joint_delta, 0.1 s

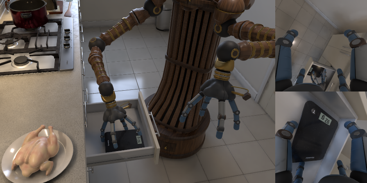R joints 37 63 -92 88 73 -57 24, 764 -5 671, 19 49 -85, 87 32 38, 195, tips 0 -111 179, 110 0 179, 0 110 179, -113 0 177. L joints 66 103 -82 102 -96 80 72, 763 434 1046, 40 11 -91, 75 52 40, 195, tips 0 110 179, 110 0 179, 0 -110 179, -110 0 179. Torso joints 178. Camera 1518 565 1760, -66 -41 -63, -55 83 3

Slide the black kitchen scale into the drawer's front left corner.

R494491506498501511493499t500502501i500500500m500500500r509500503 Lm500500500
